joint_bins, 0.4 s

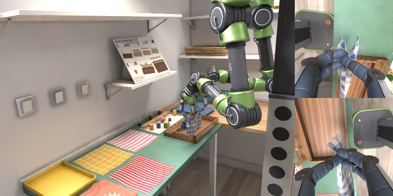R joints -37 -22 131 -23 -77 -145, 338 -84 187, 0 0 -100, -100 0 0, 0, tips 0 -10 141, 12 -4 144, -12 1 142. L joints -36 -22 131 -23 -76 -145, 338 84 187, 0 0 -100, 100 1 0, 0, tips 0 1 143, 12 -8 146, -12 -8 145. Torso joints 735. Base. Camera -237 1180 670, 59 -76 -28, -80 -60 -6

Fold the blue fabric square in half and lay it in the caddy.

127 129 128 127 127 129 0 128 128 128 128 128 128 128 128 128 129 128 128 129 129 127 0 128 128 128 128 128 128 128 128 128 128 103 58 128
